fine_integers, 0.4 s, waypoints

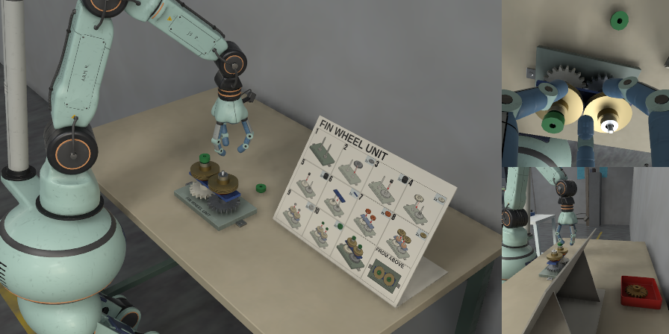R 355 -123 1007, -1 0 -100, -29 -96 0, 41, tips 0 -28 146, 25 14 147, -24 15 146. Base. Camera -530 -1317 1883, 53 66 -54, 78 -62 1
35496,-12339,100651,-31053,4584,170,4095,0,-2836,14645,2526,1368,14665,-2433,1452,14621,0,0,0

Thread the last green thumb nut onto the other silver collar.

41627,-15453,95078,-29917,-9368,52,4072,0,-2863,14663,2426,1469,14665,-2483,1506,14620,-5,17,2
